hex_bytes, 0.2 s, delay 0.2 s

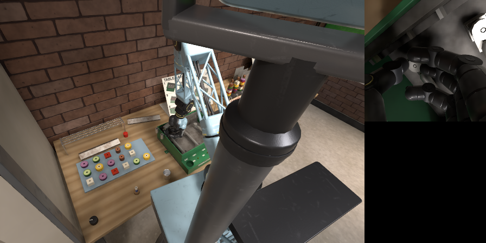R 18 893 827, -18 98 1, 98 18 0, 18, tips 0 -40 177, 30 -15 154, 0 1 169, -30 -19 145. Base. Camera 947, 6 68 73, 100 -9 0

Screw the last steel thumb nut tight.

7F88017FE7E77FA827FC4800800800800800800800800800800800800800800800
